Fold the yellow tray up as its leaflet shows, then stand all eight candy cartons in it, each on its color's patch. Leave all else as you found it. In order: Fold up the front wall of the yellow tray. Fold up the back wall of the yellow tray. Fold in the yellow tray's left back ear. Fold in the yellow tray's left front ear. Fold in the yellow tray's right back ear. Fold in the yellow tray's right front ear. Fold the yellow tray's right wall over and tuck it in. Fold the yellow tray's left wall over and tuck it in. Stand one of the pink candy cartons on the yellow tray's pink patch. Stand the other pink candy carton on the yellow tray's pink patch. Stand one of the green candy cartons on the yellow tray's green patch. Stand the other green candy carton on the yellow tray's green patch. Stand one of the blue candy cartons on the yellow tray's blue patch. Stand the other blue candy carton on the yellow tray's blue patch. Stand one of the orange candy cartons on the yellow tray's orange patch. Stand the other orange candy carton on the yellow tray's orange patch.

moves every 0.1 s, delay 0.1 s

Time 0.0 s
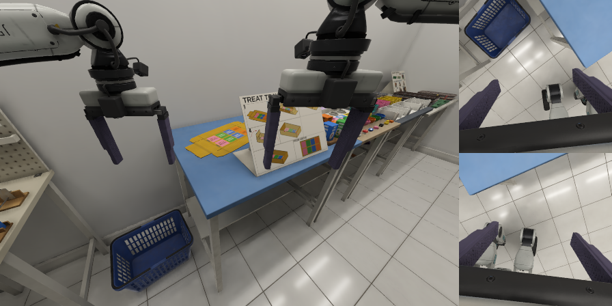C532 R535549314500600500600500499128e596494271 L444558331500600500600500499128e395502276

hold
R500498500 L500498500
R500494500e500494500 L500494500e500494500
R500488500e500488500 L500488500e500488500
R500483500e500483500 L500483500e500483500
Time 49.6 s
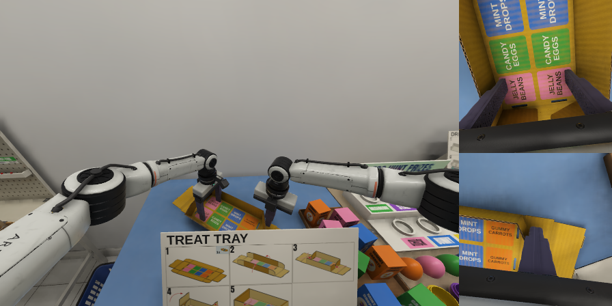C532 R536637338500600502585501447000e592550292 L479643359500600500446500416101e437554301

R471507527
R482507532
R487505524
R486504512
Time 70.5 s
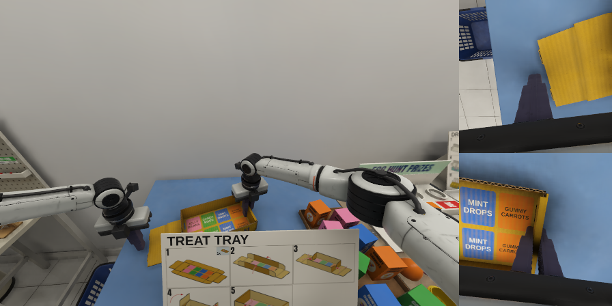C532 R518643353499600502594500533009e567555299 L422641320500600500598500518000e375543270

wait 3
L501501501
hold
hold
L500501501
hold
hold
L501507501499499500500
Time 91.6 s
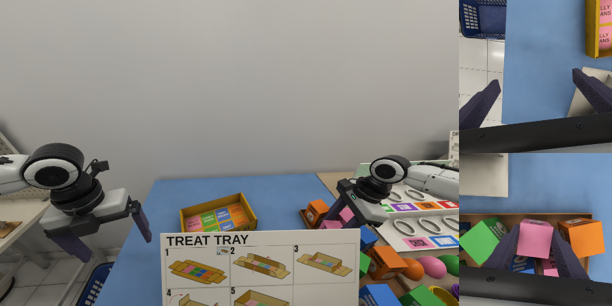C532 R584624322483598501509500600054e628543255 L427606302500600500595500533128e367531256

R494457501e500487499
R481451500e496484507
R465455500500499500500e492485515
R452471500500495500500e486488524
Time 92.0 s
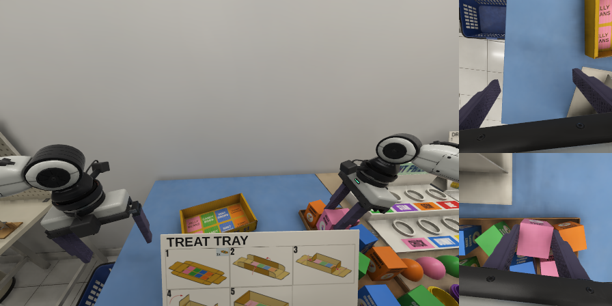C532 R580609323482598502509500600054e628540256 L427607302500600500595500533128e367532256

R442487501500491500500
R438497500499491500500
R437501500500493500500
R437503500500494501500
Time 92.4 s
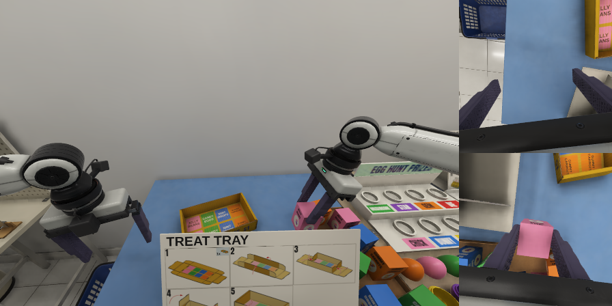C532 R552601323483599499497501600054e619535269 L427606302500600500595500533128e367531256

R436503501500493501500e463498535
R437503501500493501500e459496533
R437504500501494500500e456498530
R437503500501494500500e453501527
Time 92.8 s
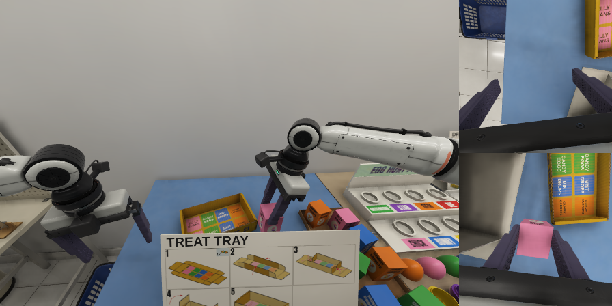C532 R528603323483599497488501599054e603535285 L427606302500600500595500533128e367532256

R437502501500494501500e449501524
R438503501500494501500e446501520
R438503501501493501500e446502515
R437503501501493501500e442504511
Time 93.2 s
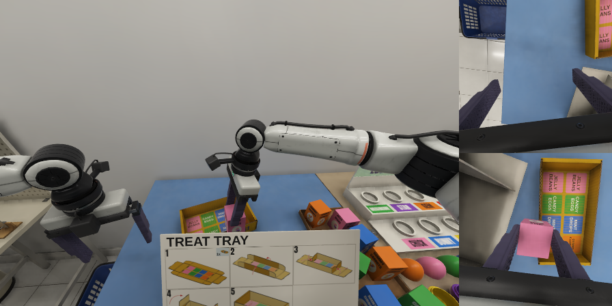C532 R500604324484599495479501598054e580535296 L427606302500600500595500533128e367531256

R438502501501494501500e441503506
R444502501501494500500e443504501
R454502501501495500500e452503497
R473501501
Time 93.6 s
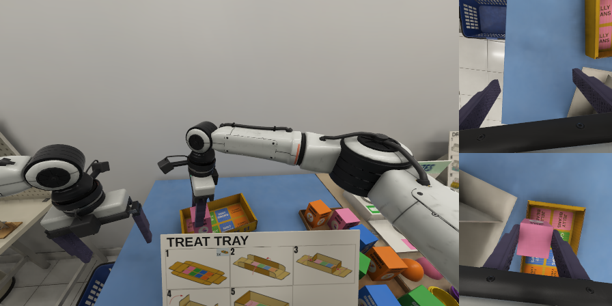C532 R471606324485599493468501595054e553537299 L427607302500600500595500533128e368532256

hold
hold
R501499501500500501500
hold
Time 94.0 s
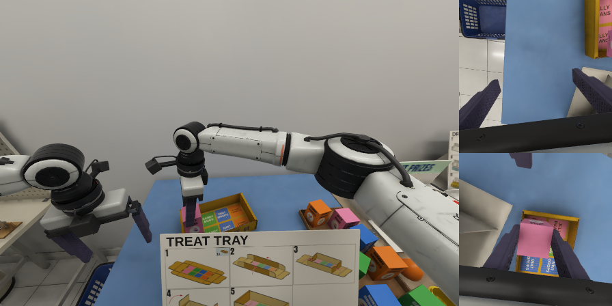C532 R466605324484599494467500595054e546537299 L427606302500600500595500533128e367531256

R499502501
R499506502
R499517502500499500500
R500528501
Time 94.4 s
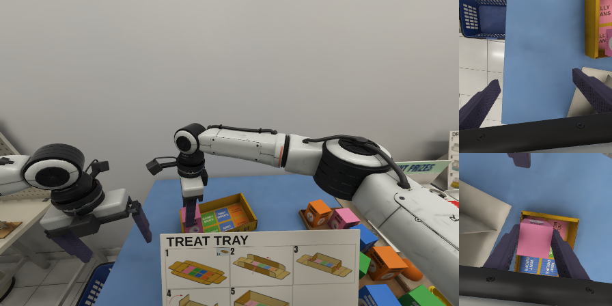C532 R466607325484598494467500594054e546538299 L427606302500600500595500533128e367531256

R500535500
R500535500500500500510
R500528500501500500503e498513499
R501520500501500500507e498506500
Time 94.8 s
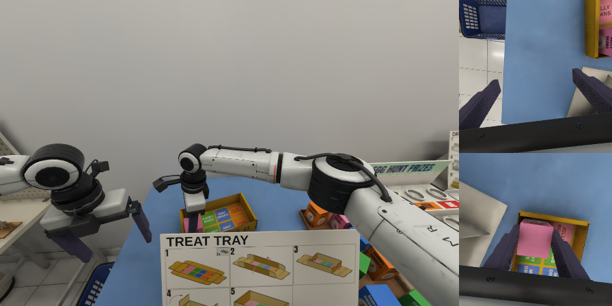C532 R466622325484598494466501594054e545546298 L427606302500600500595500533128e367532256

R500510500e498504500
Re500502500
hold
R501496500
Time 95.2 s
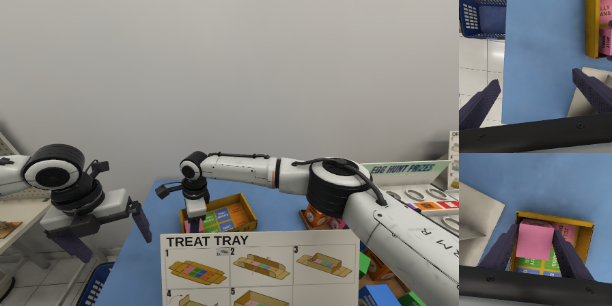C532 R466626325484598494466500594061e545548298 L427606302500600500595500533128e367531256

R503478500
R508462500500502500508
R523468502500509501500
R539483503501516502500e550487503
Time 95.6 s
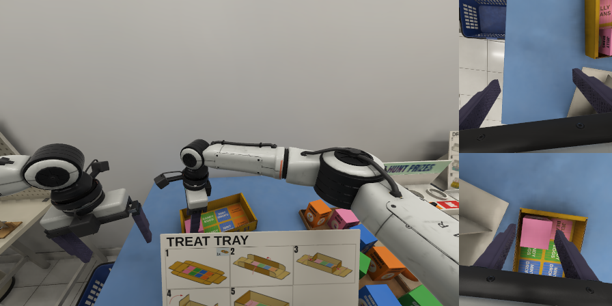C532 R469615325483598495469499595069e548543299 L427606302500600500595500533128e368531256

R554494505501521503500e563490499
R561500505501523503500e567493493
R564502505501524503500e568498486
R564501505502524503500e565498480
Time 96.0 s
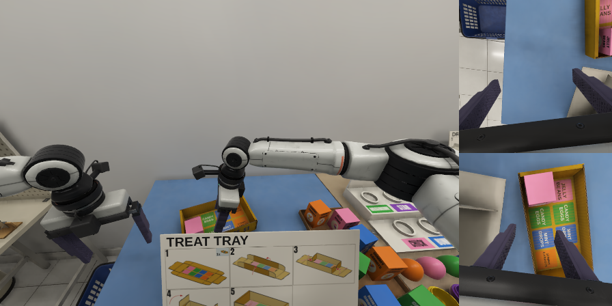C532 R492613327478598504501496600069e573539298 L427606302500600500595500533128e367532256

R565502505502523503500e562498474
R565502505501523503500e556498470
R564501505501524503500
R564501506501524503500
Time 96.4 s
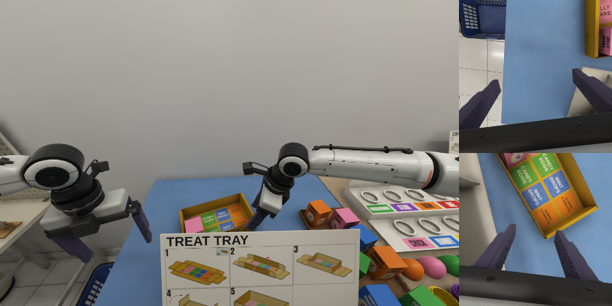C532 R521613329477596516537494593069e601538287 L427606302500600500595500533128e367531256

R565501505501523503500
R565501505502523503500
R565501506502524503500e533502457
R566501505502524503500e526501458
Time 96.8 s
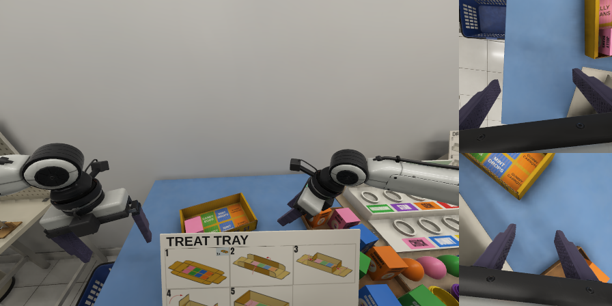C532 R550613331479594527568494573069e620540268 L427606302500600500595500533128e367532256

R566502505502524503500e522501459
R566502505502524503500e518502461
R566501505502524503500
R565501505501523503500
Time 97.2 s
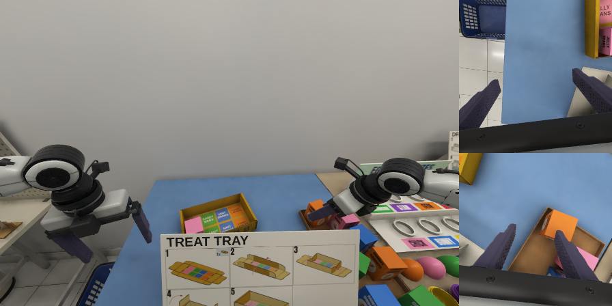C532 R579614333486592537590497543069e630541249 L427607302500600500595500533128e367532256

R560500505501521503500
R551500503502518502500
R530501501501511500500
R510500501
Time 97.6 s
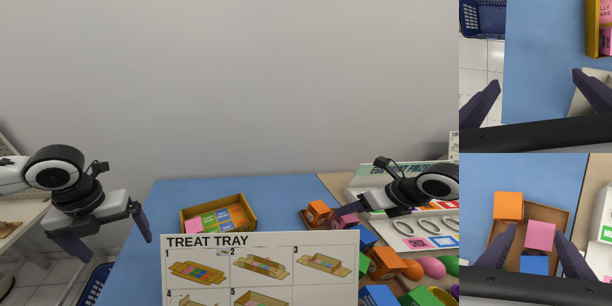C532 R603615334494591542599500515069e634542237 L427606302500600500595500533128e367532256

hold
R499500501500500500500
hold
R500502500
R500511499
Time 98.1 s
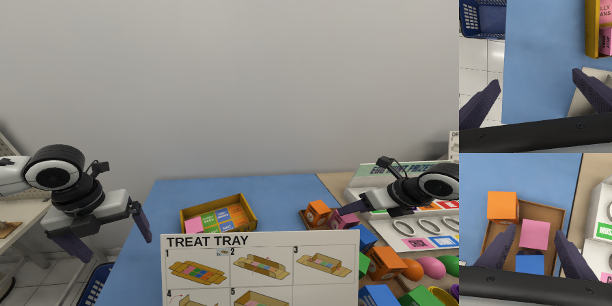C532 R604615335494591541599500514069e634542237 L427606302500600500595500533128e367532256

R500520499
R501523499
R501520499500500500480
R500512499
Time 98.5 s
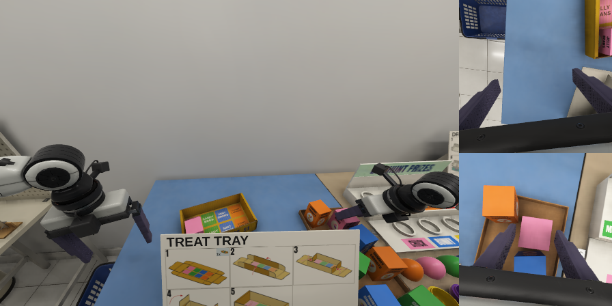C532 R604622334494591541599500514069e634543238 L427606302500600500595500533128e367532256

hold
hold
R500500500
hold
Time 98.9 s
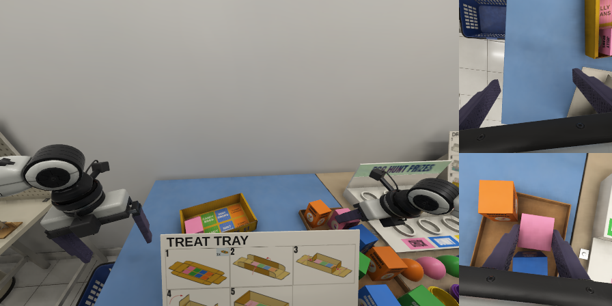C532 R604625334494591541599500514054e634544238 L427607302500600500595500533128e367532256

R500499500
R500495500500500500494
R500487500
R500471501
R500455501
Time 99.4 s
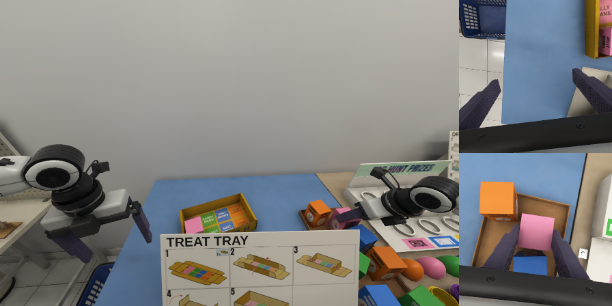C532 R604622334494591541599500514054e634543238 L427606302500600500595500533128e367532256

R499444500
R495440500
R483442502e498489509 Le500501500
R470450503500498500500e495487518
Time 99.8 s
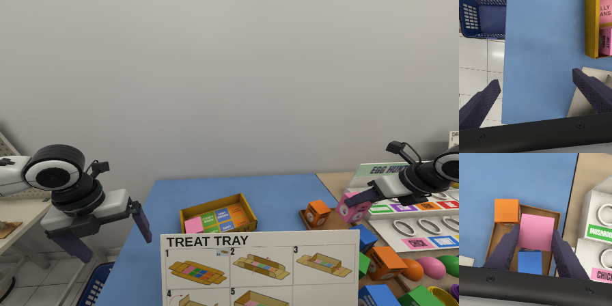C532 R604600334494591542599500513054e634540236 L427606302500600500595500533128e367532256

R461468503500489500500e495490519
R456486503500478500500e495495518
R447498504500474500500e493494522
R439504504500475500500
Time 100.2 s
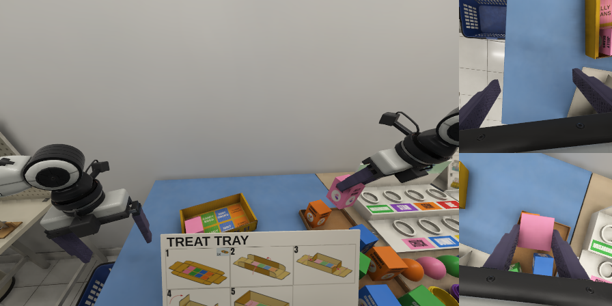C532 R591585335490591541597500525054e632536244 L427606302500600500595500533128e368532256

R434505504500477500500
R434506503500477501500
R435507503500477501500
R435506504501477501500e475498538
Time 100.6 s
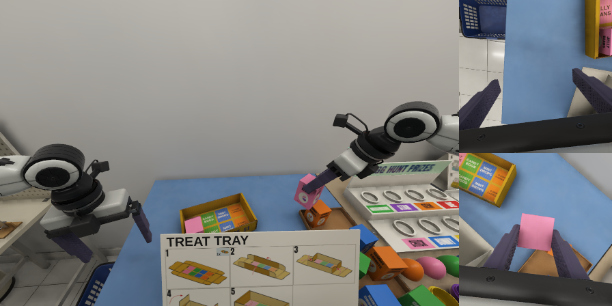C532 R560587337474591532578500563054e626534259 L427606302500600500595500533128e367532256

R435505503501477501500e471498538
R436506503500477501505e466498538
R436506503500477500500
R436506503501477500500
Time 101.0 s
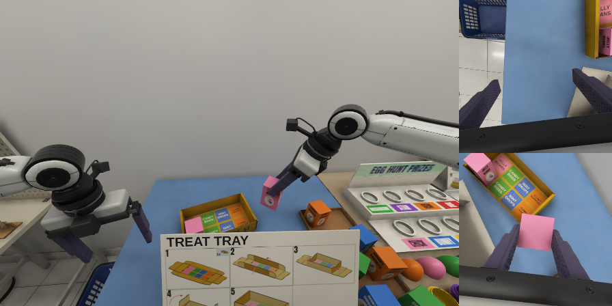C532 R531590339464591521551501586054e613533276 L427606302500600500595500533128e367532256

R436506502501477501500
R436506502501478501500
R437506503501478500500e442505527
R437506503500477500500e438503521
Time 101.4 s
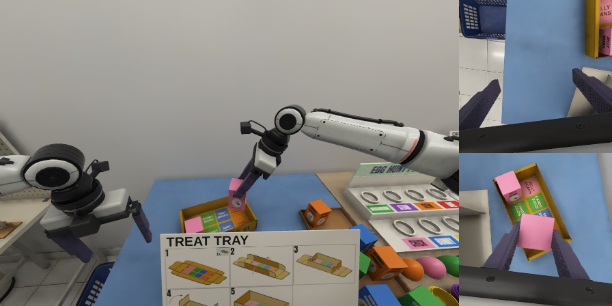C532 R503593340459591507518500598054e591536292 L427606302500600500595500533128e367532256

R438506503500477501500 Le500496499
R439506503501478501500
R447505503502481500500
R455505503501484500500
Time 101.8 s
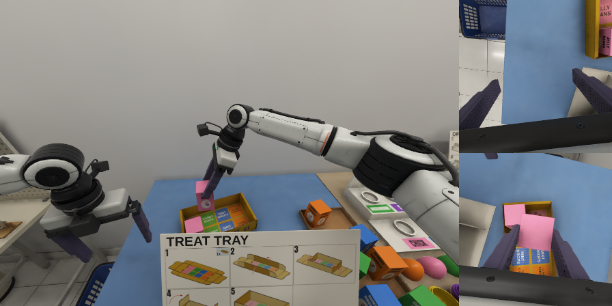C532 R475595341459591491482501598054e561538300 L427606302500600500595500533128e368530256

R472503502501490500500
R489501501
hold
hold
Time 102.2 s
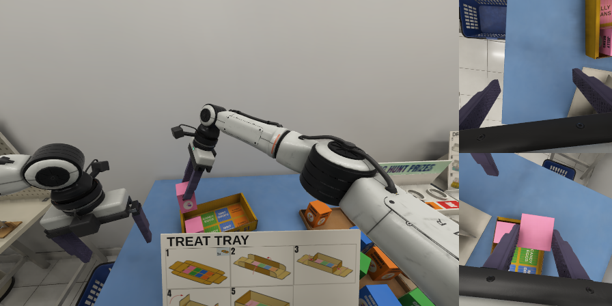C532 R462597342461591486466500594054e541540298 L427606302500600500595500533128e368530256

hold
hold
R503501502
R504505503
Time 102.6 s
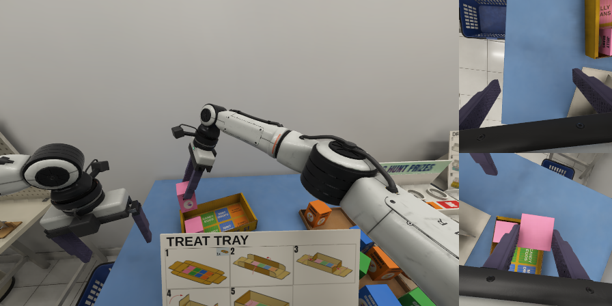C532 R462597342461591486467500594054e541539298 L427606302500600500595500533128e368531256

R503516502
R501528501
R500537500
R500540500e498519498
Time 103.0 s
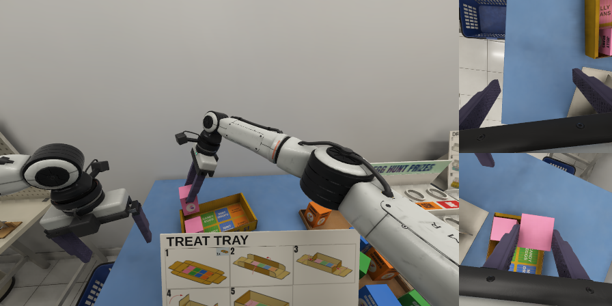C532 R463603343461591486467500594054e541543298 L427606302500600500595500533128e368531256

R500538500e497518497
R500534500500500500510e495516496
R500527500500500500503e494511497
R500519500500500500507e496508497
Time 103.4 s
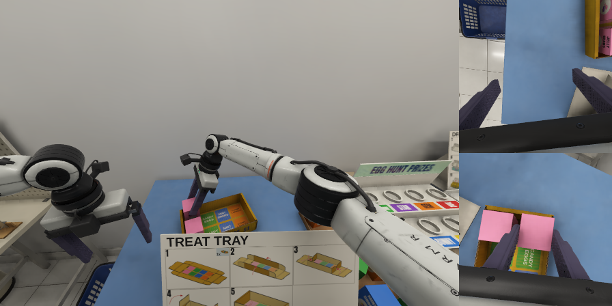C532 R463619343460591486467500594054e539552297 L427606302500600500595500533128e368531256

R500510500
hold
hold
hold
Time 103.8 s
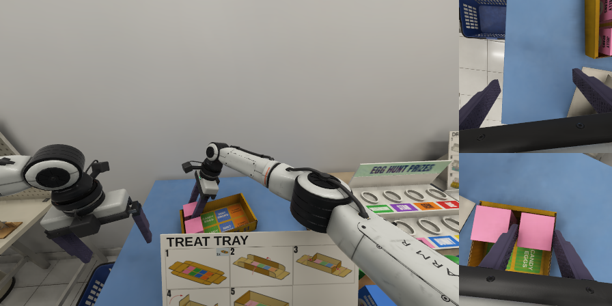C532 R463626343460591486467500594061e538554296 L427606302500600500595500533128e368531256

hold
R500496500
R500479500
R503460500500500500512
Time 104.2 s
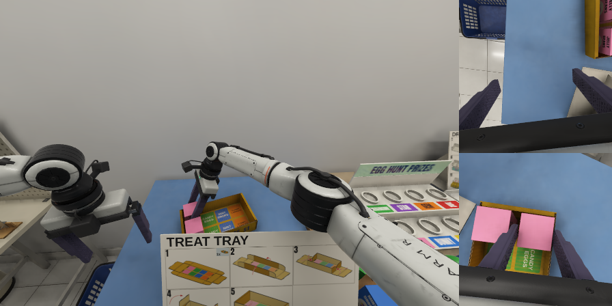C532 R463624343460591485467501594061e538554296 L427606302500600500595500533128e368531256

R515451498
R529453494
R545468492500501497500e554480505
R556485490501503495500e559483502
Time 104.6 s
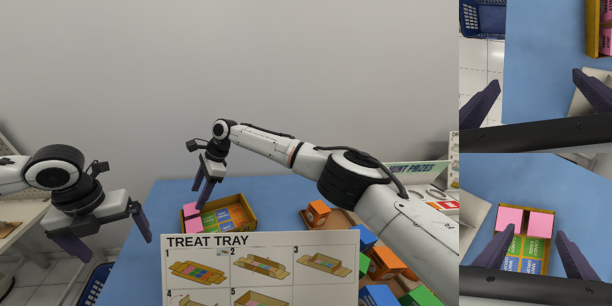C532 R472604341461591487467500594073e551545299 L427606302500600500595500533128e368531256

R562498489500504494500
R563504488500503495500
R563506488500502495500
R563507488500502495500e550498483
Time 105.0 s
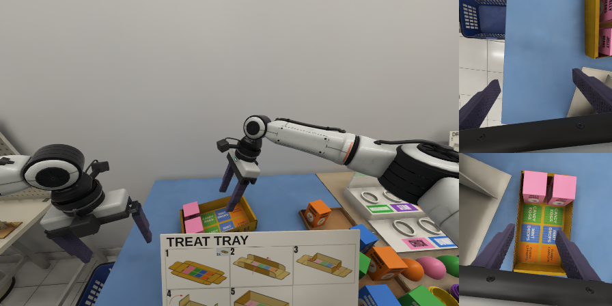C532 R499603336468594491472500596073e577541297 L427606302500600500595500533128e367531256

R564507488500503495500e548497480
R564507488499503495500e546497476
R563507489499503495500e541499475
R562506489500502495500e538499473
